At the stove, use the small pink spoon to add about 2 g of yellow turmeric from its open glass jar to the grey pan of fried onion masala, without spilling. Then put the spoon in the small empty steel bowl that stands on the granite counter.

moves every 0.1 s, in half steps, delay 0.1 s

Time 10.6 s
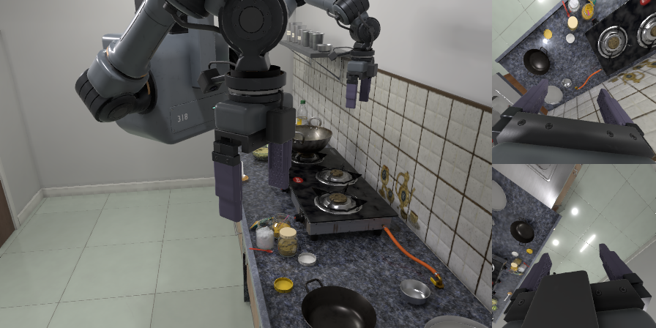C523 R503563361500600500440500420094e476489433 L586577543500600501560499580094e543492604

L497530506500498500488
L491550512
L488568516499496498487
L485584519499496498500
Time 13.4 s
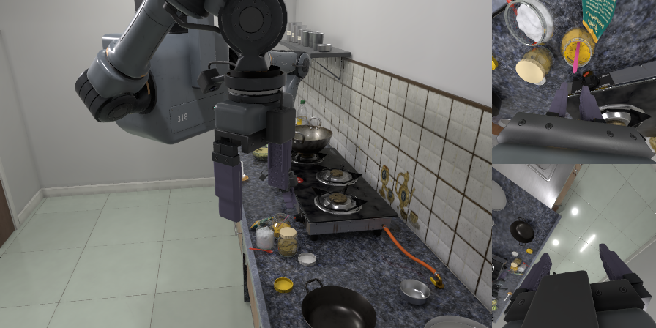C523 R503563361500600500440500420094e476489433 L543694593526596489540500592026e546559629

hold
hold
hold
L496510497
L492522498497502499500
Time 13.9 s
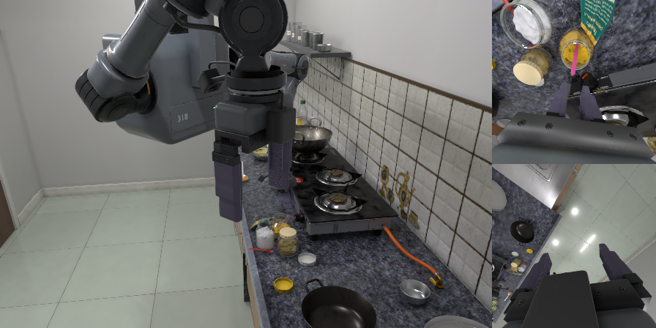C523 R503563361500600500440500420094e476489433 L543695593526596489540499592026e546560629

L490530499
L493530499
L498524496
L499518498
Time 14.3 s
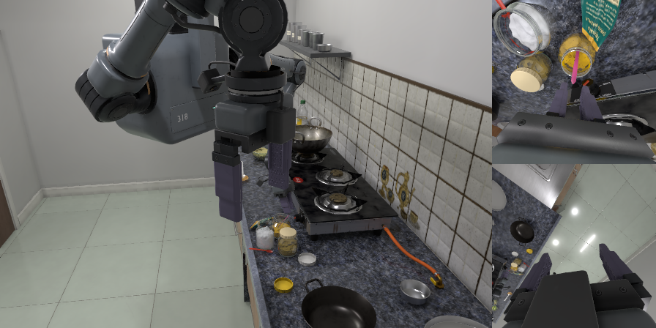C523 R503563361500600500440500420094e476489433 L541701593527596487541501591026e543567629

L500516500
L500516500
L500516500
L498514501
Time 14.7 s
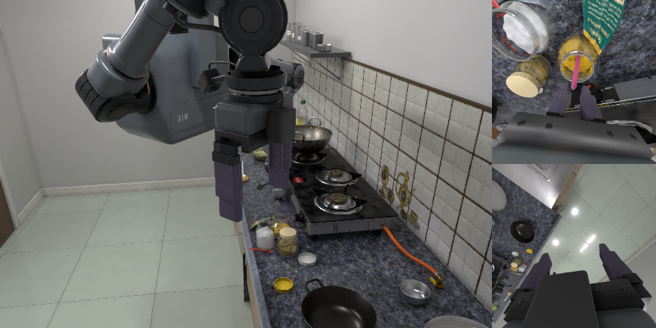C523 R503563361500600500440500420094e476489433 L541705592527596487541501591026e542570629

L501508502
L500502500
hold
L497500499500500500474
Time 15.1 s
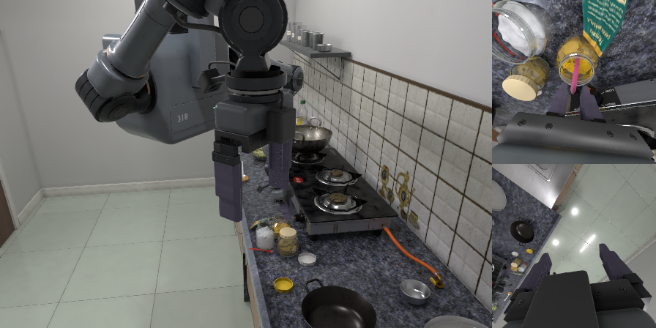C523 R503563361500600500440500420094e476489433 L541706593527596488541500591026e542571629

hold
L500500500
hold
hold
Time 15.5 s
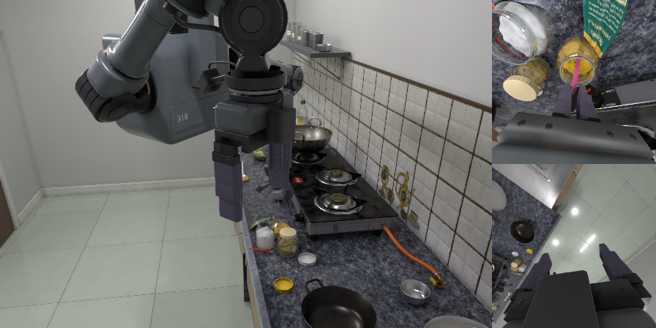C523 R503563361500600500440500420094e476489433 L541706592527596488541500591009e542571629

hold
hold
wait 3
L501492497498510496500
L500486496498522492500
